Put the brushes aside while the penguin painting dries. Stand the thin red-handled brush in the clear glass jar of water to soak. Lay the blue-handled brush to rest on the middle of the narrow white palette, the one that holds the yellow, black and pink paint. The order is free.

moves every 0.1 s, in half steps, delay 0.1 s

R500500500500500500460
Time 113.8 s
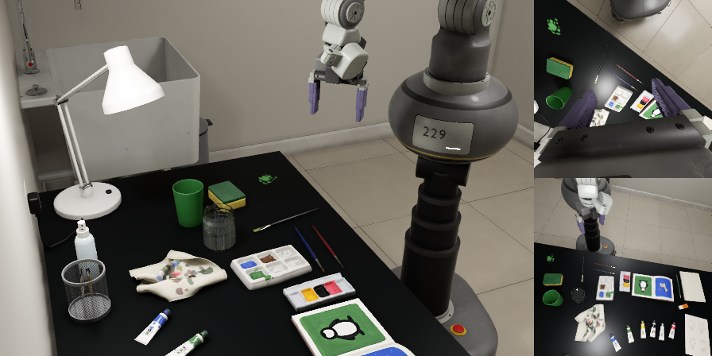C528 R538635567500600500591500460094e586514599

R497510496495496502460
R489526490489490506460
R480552482476480509460
R470576475465470512463
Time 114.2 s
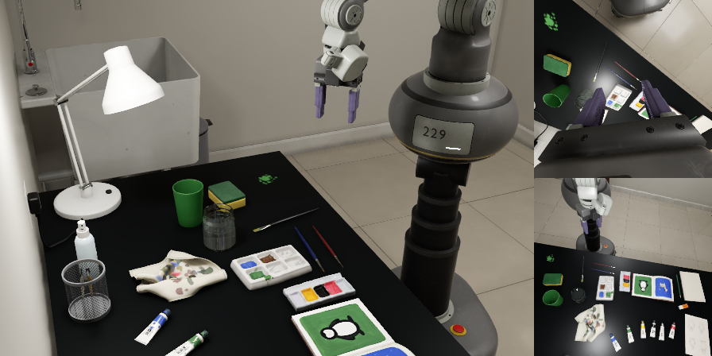C528 R538637567499600498592500461062e585515599

R466594469455462512500
R463604467449458514500
R462606464444456511500
R462604462441456508500
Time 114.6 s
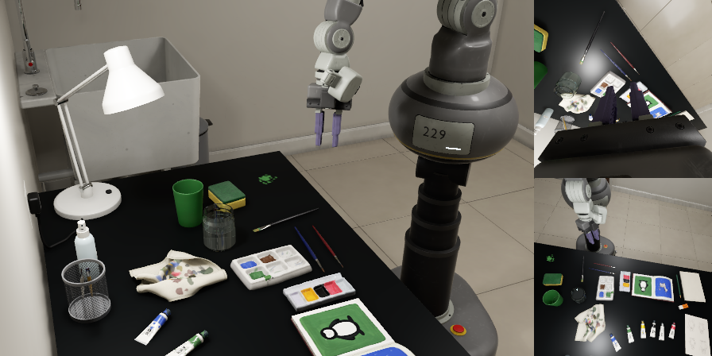C528 R533653561496596473598499483025e569522606

R461602460438458504500
R461598460437458501500
R463598461439460498500
R467600462443460495500
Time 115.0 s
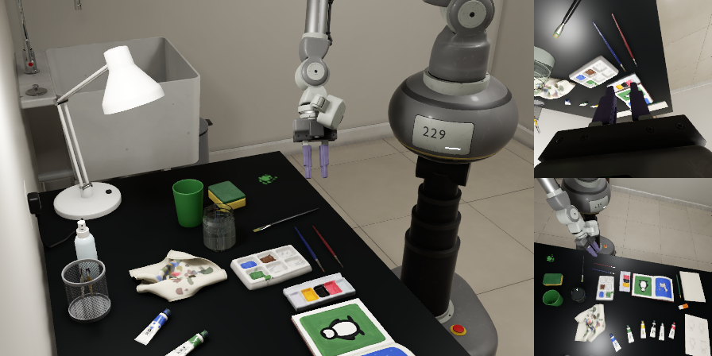C528 R528668556504586448600499505025e542549632

R474604466450466494500
R482608467459472494500
R491600472471482495500
R500586476
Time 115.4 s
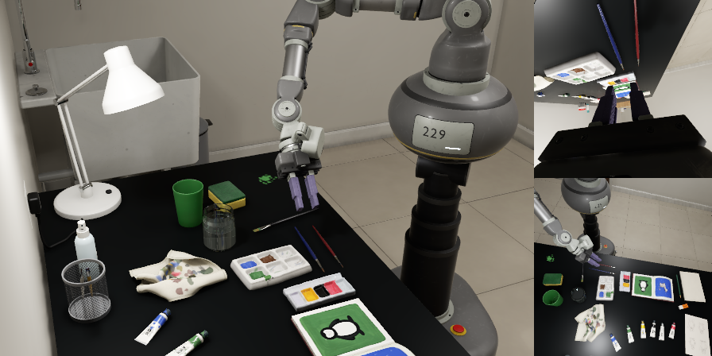C528 R523687549521566428596499527025e533587650

R504560482494496499500
R504534491
hold
hold
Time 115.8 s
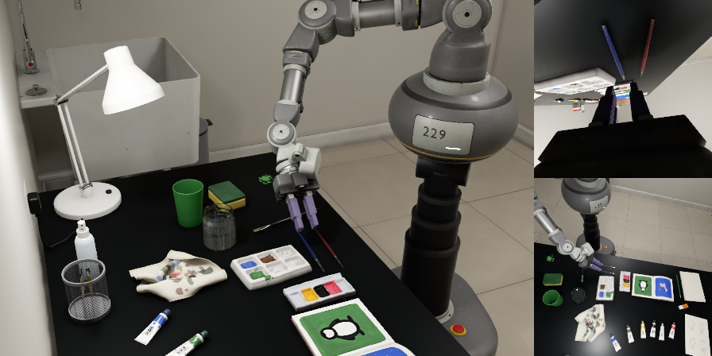C528 R523696546524562425595500530025e534603649

hold
R501502498
R503514488
R505526480
R507538475
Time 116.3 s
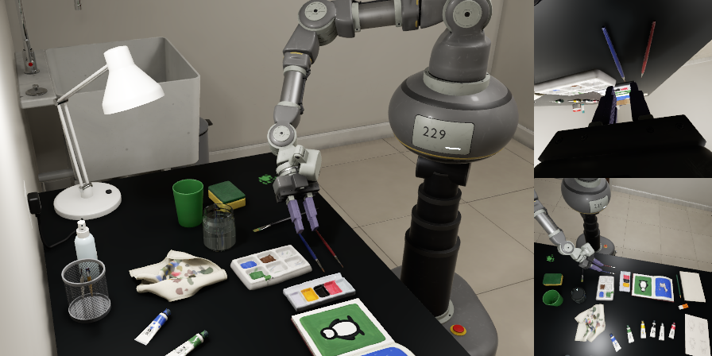C528 R523697546523562425595500530025e534604648

R507542477
R507538486
R503532493
R501520498
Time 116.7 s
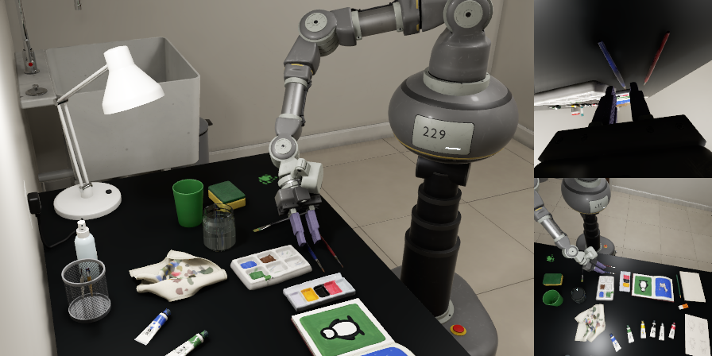C528 R525704542524562425595500530025e534610644

hold
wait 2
R500500500500500500475
hold
hold
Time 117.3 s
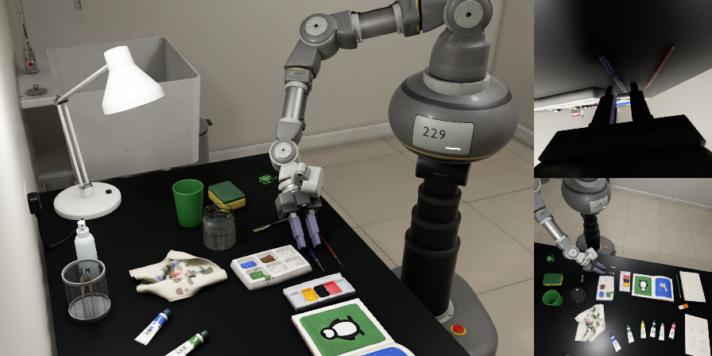C528 R525706542523562425595500530025e534612643

hold
hold
hold
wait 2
R500474500498500499500
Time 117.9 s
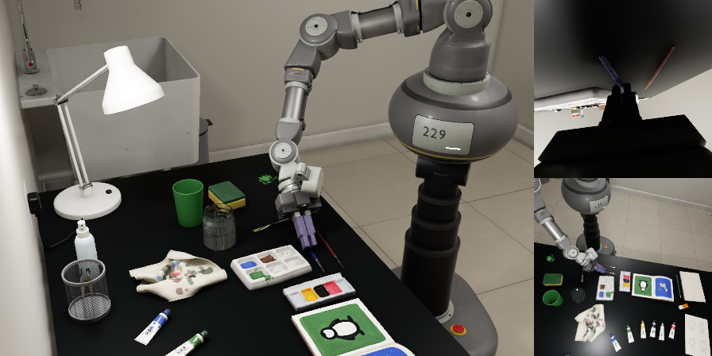C528 R525706542524562425595500530006e534612643

R502448496496502500500
R501422485494516499500
R500418467494532499500
R500436445496552498500
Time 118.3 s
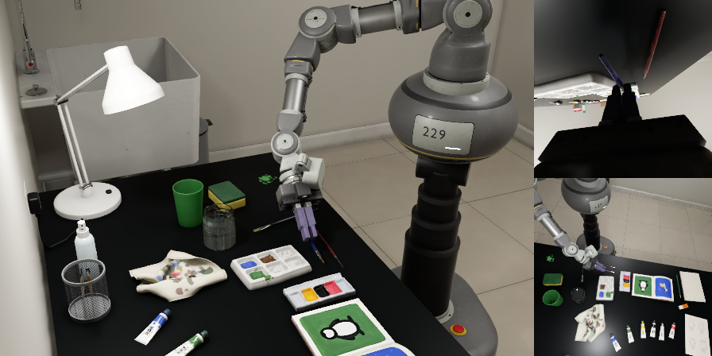C528 R524698541520561423597500526006e534608646

R497462430498568499500
R498482424498578499500
R496492423497582501500e505558461
R498496424499584502500e509576444
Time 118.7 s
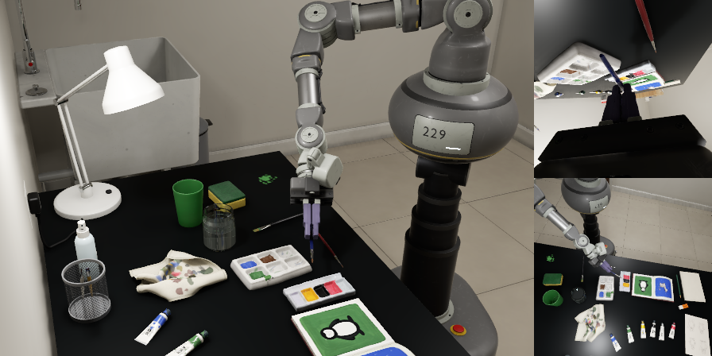C528 R524692529492560420599499490006e533605645

R497498426499586502500e512582422
R500498429502586501500e512562386
R502498430500586500500e513530347
R503498433499586502500e519502319
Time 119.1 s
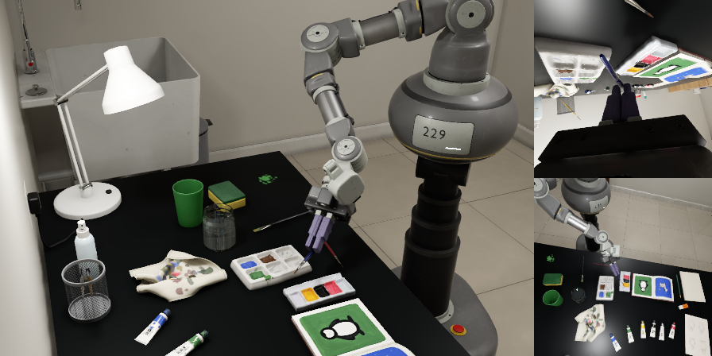C528 R524691517457560432584499446006e534616633

R506498432501586503500e534496306
R506504436501582503500e549498311
R509514444502572501500e560506331
R510530460504552497500e554508375
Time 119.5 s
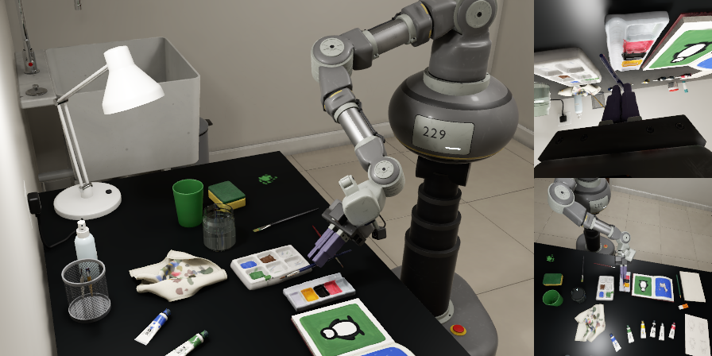C528 R524692507432560459551500414006e539616605

R508538477503532495500e541512422
R504532491e523510460
hold
hold
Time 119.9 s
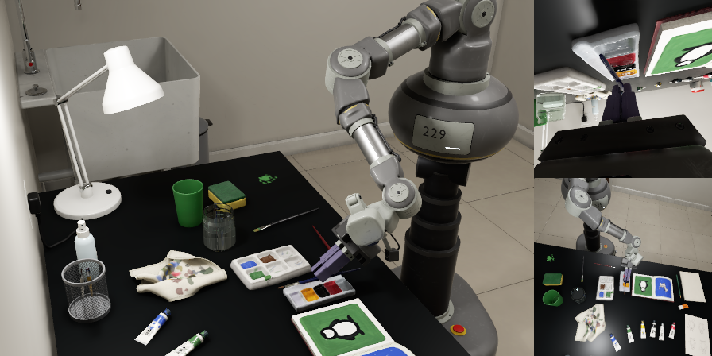C528 R525697503427562473535500406006e546618589

hold
hold
R500510500
R500520500e507502490
R502528501e510500483
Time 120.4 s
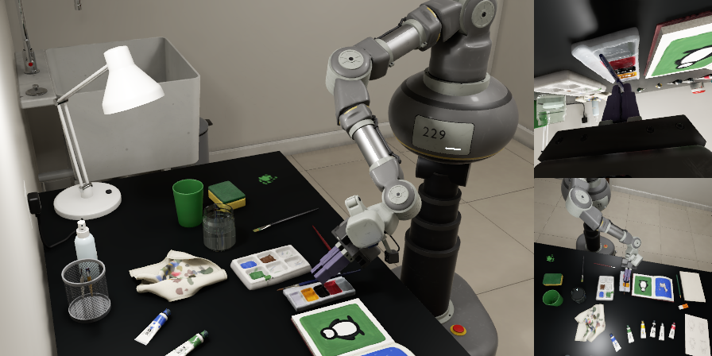C528 R525698503427562473534500406006e546618588

R502528501e510496478
R500520500
hold
hold
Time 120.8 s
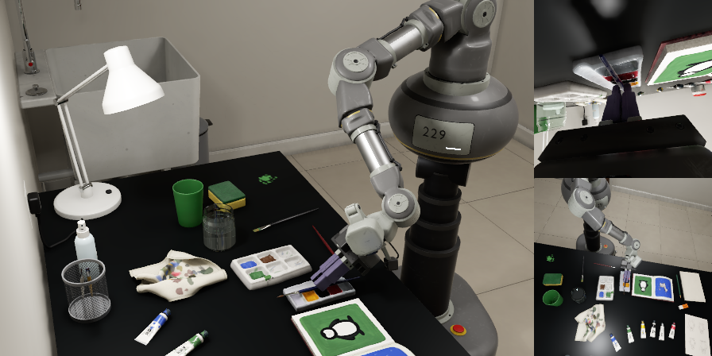C528 R525702503427562473535500406006e548618586

hold
hold
R500500500500500500510
hold
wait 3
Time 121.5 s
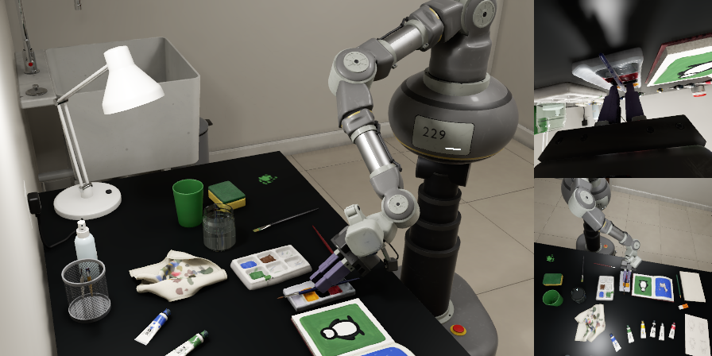C528 R525703503427562473535500406016e548618585

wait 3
R509474504500498500508
R515450511500494500500
R519434531500478500500e457444548
R516438552500460500500e443436584
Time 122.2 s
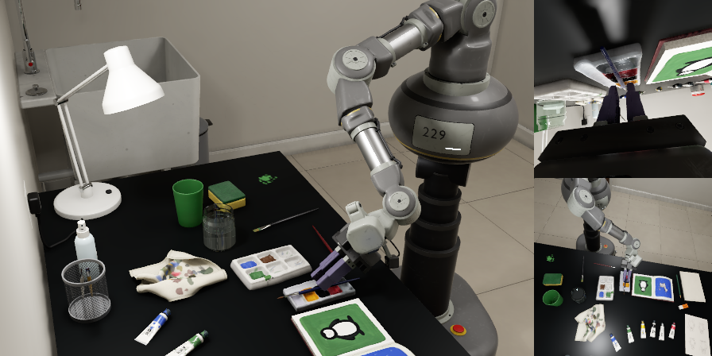C528 R526700503427562472536500407016e547616586

R510456573500442500500e434432621
R506474587500428500500e437432643
R506488596500422500500e447430650
R507494598502418501500e460438656
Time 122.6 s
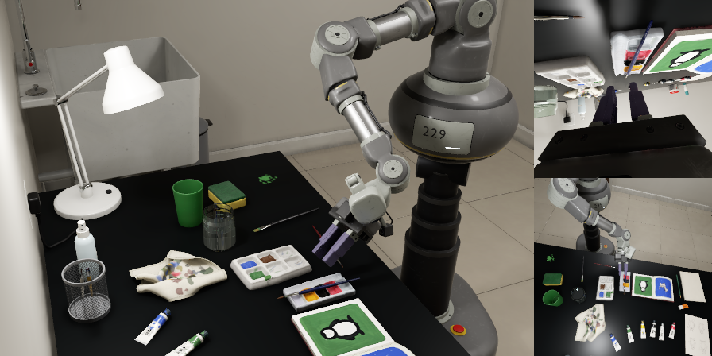C528 R528692513437562453559500419024e537605602

R510496602501416498500e473446660
R510496602501416498500e486458666
R510496606501416498500e499474670
R511496607501416498500e514502672
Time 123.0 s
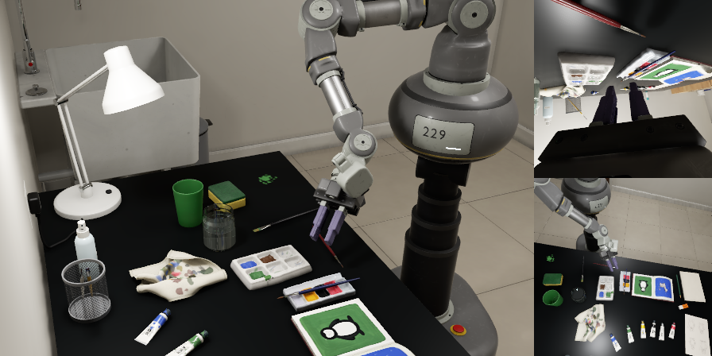C528 R528691528463562430588500453024e531596627

R512498612502414501500
R512498612502416501500
R509506608502420501500
R507516598501430498500
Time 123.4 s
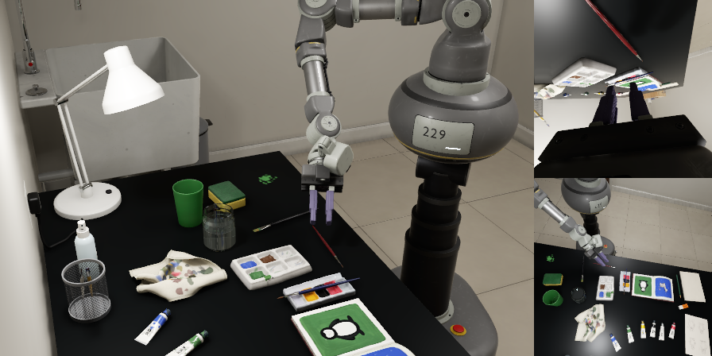C528 R530690545498562422600500497024e534597654

R503532572501448498500
R503542546501468498500
R501536521
R501522507500494500500
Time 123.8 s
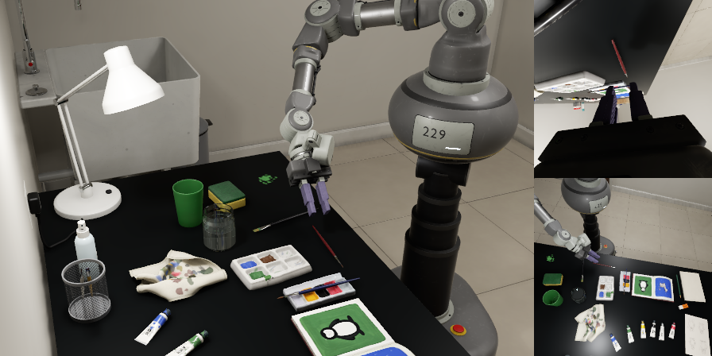C528 R531693557521562425596500528024e540609667

hold
hold
hold
R502514490
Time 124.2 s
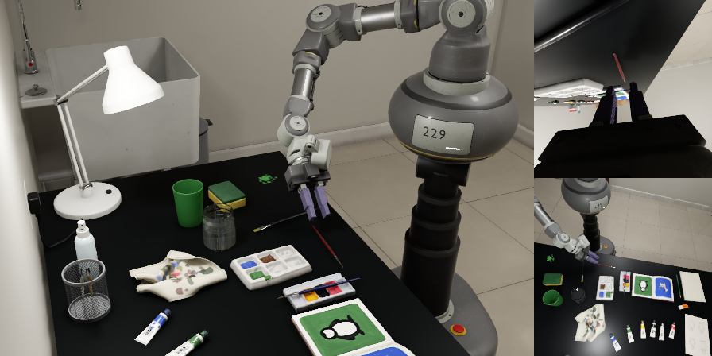C528 R531696558525562426595500532024e541612667

R507528481
R508540473
R507544475
R505540485
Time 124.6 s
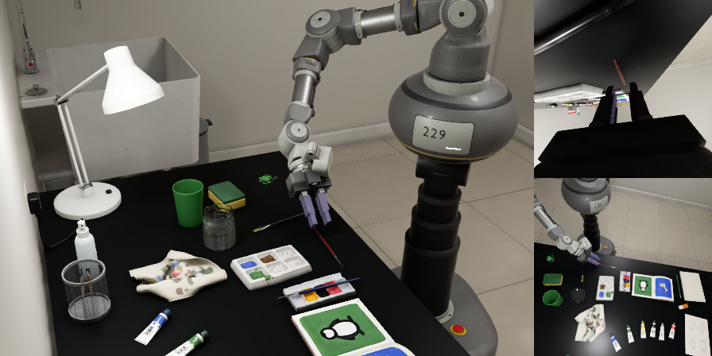C528 R532701556525562426595500532024e541615665

R503534493
hold
hold
R500502500
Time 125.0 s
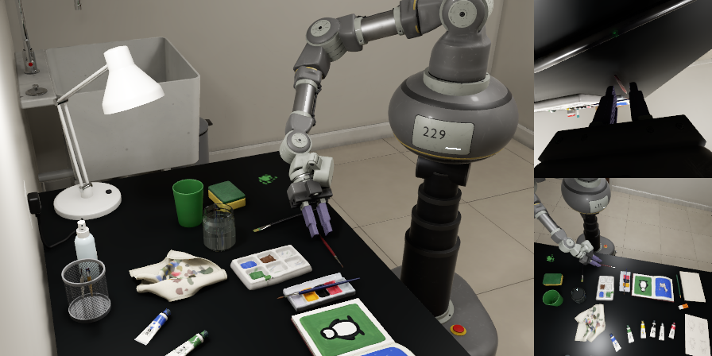C528 R532706554525562426595500532024e541620662

hold
hold
R500500500500500500476
hold
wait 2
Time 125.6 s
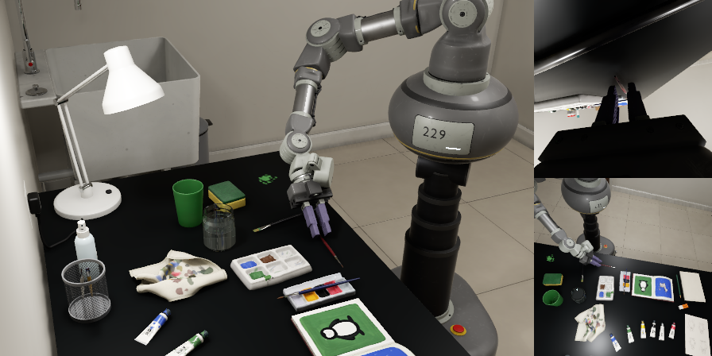C528 R532706554525562426595500532008e541620662

hold
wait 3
R500474500
R498446499499500502500
R490410502497500512500
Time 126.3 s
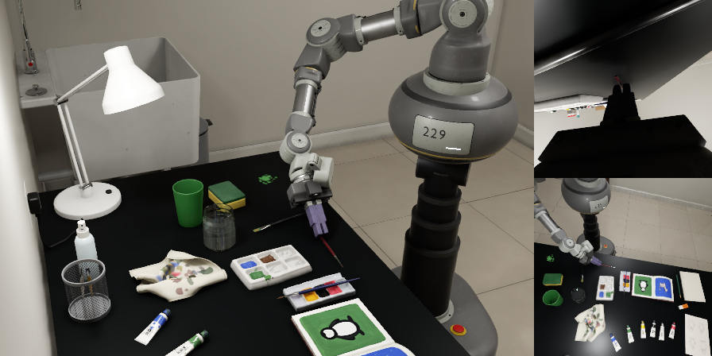C528 R532706554525562426595500532004e541619662

R479392503493498523500
R459392507490494544500
R441404508488492563500
R429418511491490575500
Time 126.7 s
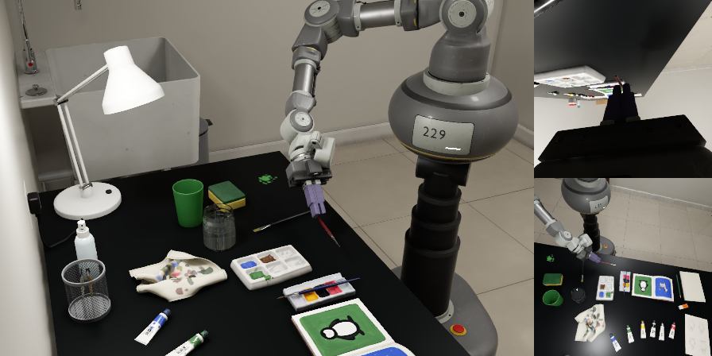C528 R529690555518563424594512532004e539606666

R426426512495490582500
R422428514502490585500
R422428514509490584500
R422428514516490583500
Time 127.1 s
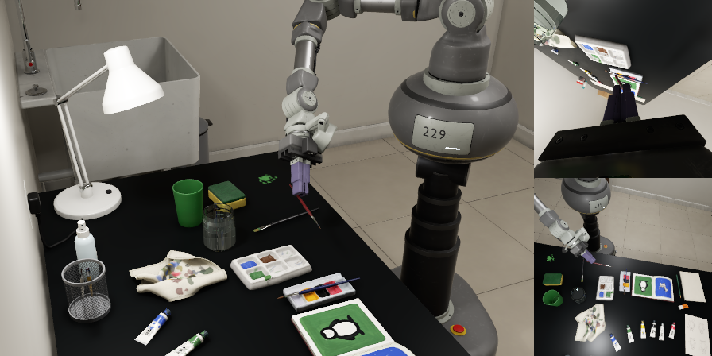C528 R517678556495563422578551536004e538590667

R422428514523490582500e503314358
R421426518531492581500e519328343
R420426520538492580500e534348339
R419426522546492577500e546368341
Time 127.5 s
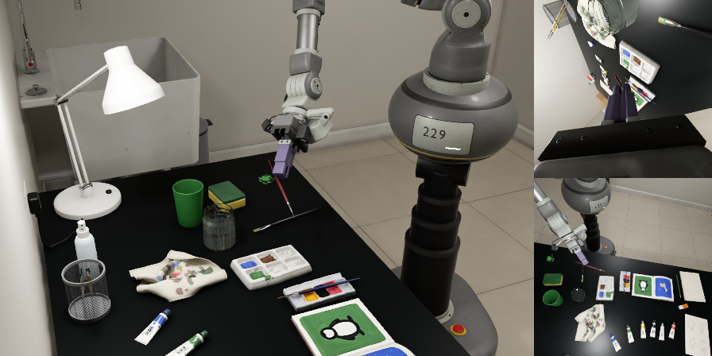C528 R505667559471562427545576547004e538561648

R419428522552494573500e557390346
R419434522557494567500e561412352
R421446522558494560500
R424470521558496551500
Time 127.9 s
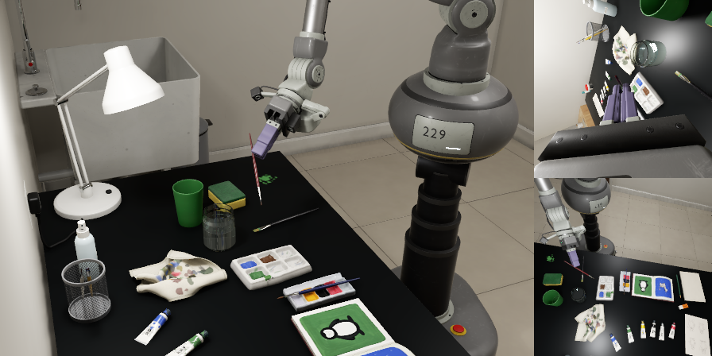C528 R494657562451562439514575565004e546543625

R428496521554496541500
R440516518545498530500
R454526514534500521500
R473522510523500513500
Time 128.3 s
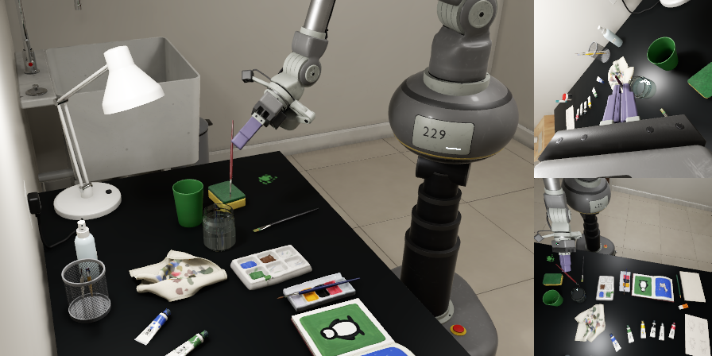C528 R481653565434562457491551586004e552540607

R487514505
hold
hold
hold
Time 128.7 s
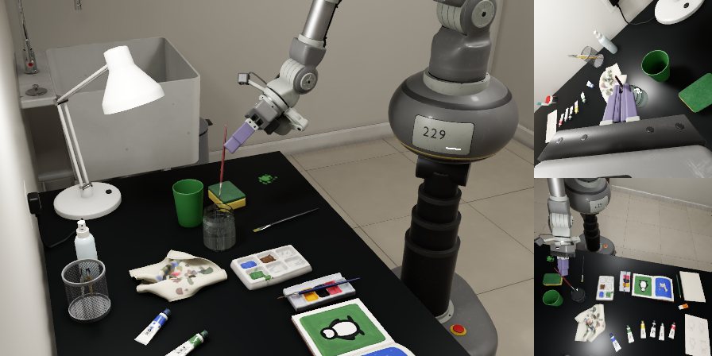C528 R477655566431561463488542590004e552543600

hold
R499522497
R497546492
R496568485e474558481
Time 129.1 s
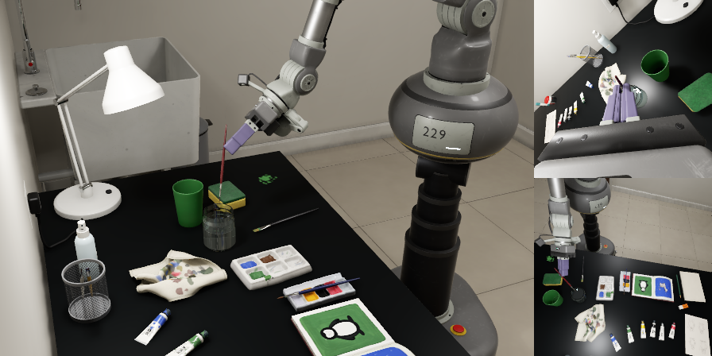C528 R477656566431562463488541590004e552543600

R497578483e472564480
R498578481
R497576483
R497568483
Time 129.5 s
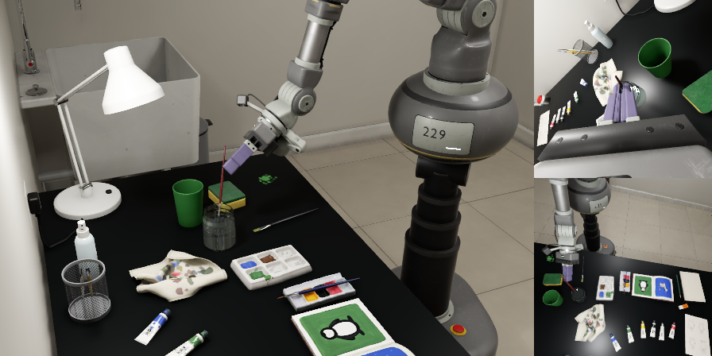C528 R477668564431562463489541590004e548553596

R498560486
R499548488
R500538491
R500522496
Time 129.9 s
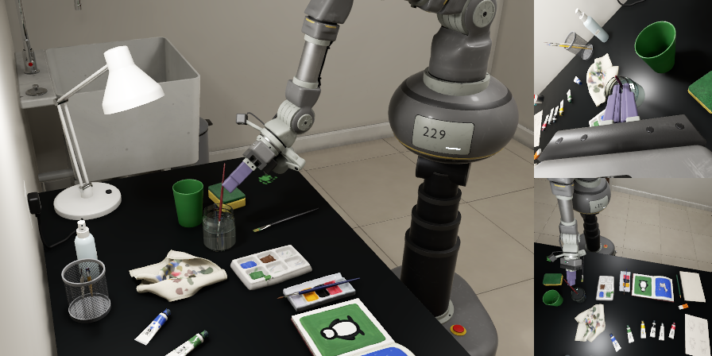C528 R476679561431562463488541590004e545563593

hold
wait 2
R500500500500500500530
hold
hold
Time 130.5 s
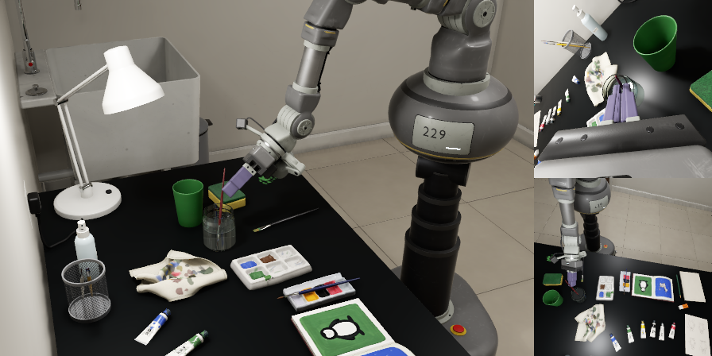C528 R476681560430561463489541590004e545565592

hold
hold
hold
hold
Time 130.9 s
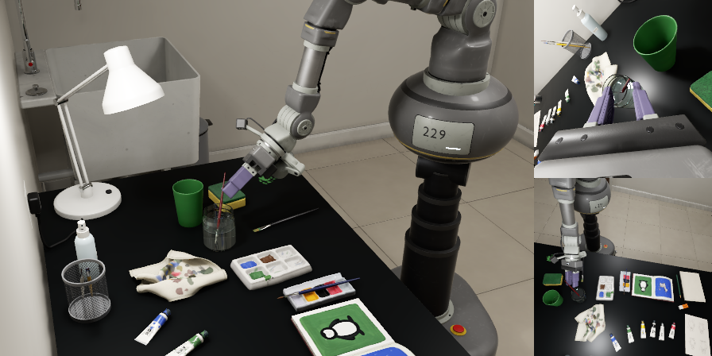C528 R476681560430562463489541590034e545565592

hold
R513474506500500500540e504474511
R525448512500500500540
R539414521500500500540
R548394525500500500540
R552382527500500500540e551382528
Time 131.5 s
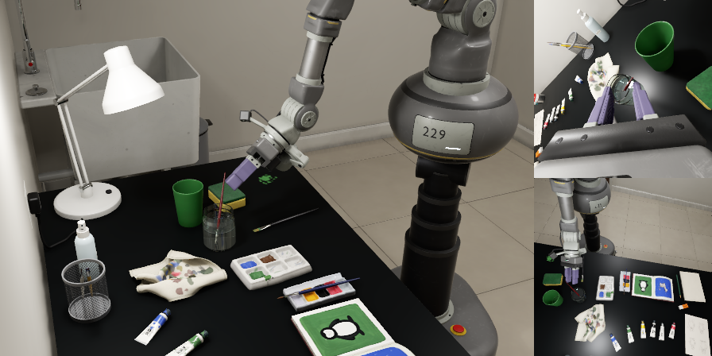C528 R478676561430562463489541590034e546559593

R553382527500500500540
R546398524500500500526
R535420519
R521450512
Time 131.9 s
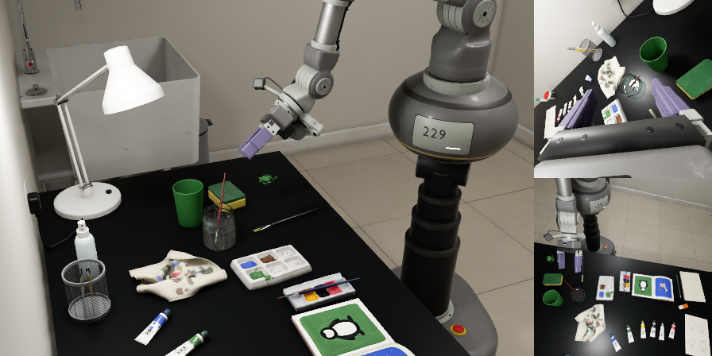C528 R487656566430562463489541590094e555540598

hold
hold
hold
hold
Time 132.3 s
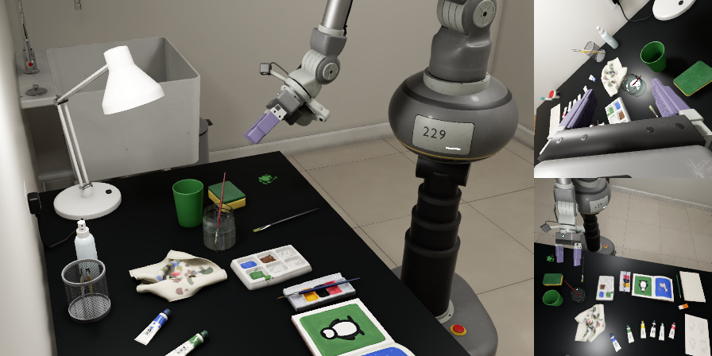C528 R490650568430562463489541590094e559535599

hold
hold
hold
hold
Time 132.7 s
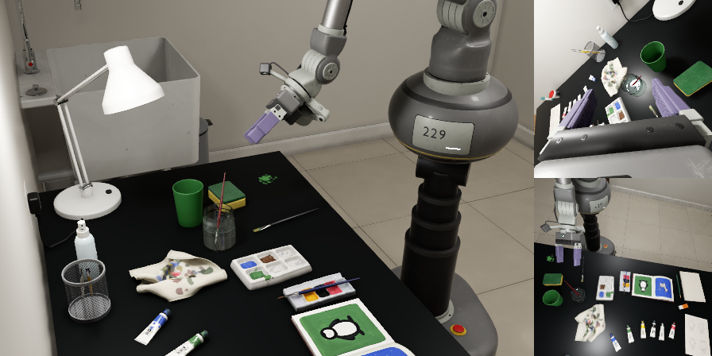C528 R490650568430562463489541590094e559535600

hold
hold
hold
hold
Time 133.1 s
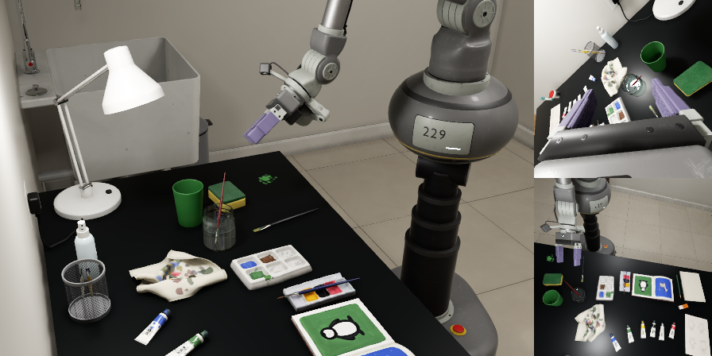C528 R490650568430562463489541590094e559535600

done
